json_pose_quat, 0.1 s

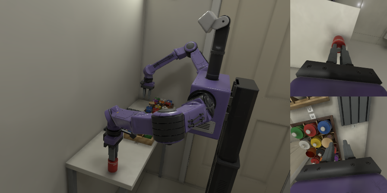R 501 -339 124, 0 0 -100, 100 3 0, 30. L 401 357 75, 0 0 -100, -3 100 0, 15. Base. Camera 38 1037 677, 31 -88 -36, -93 -36 9
{"right": {"position": [0.501, -0.339, 0.124], "rotation": [0.000, -0.697, -0.717, 0.001], "gripper": 0.030}, "left": {"position": [0.401, 0.357, 0.075], "rotation": [0.000, 0.014, -1.000, 0.000], "gripper": 0.015}, "base": [0.000, 0.000, 0.000]}

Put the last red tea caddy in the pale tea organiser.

{"right": {"position": [0.501, -0.340, 0.123]}, "left": {"position": [0.400, 0.330, 0.107], "rotation": [0.000, 0.014, -1.000, 0.001], "gripper": 0.009}}
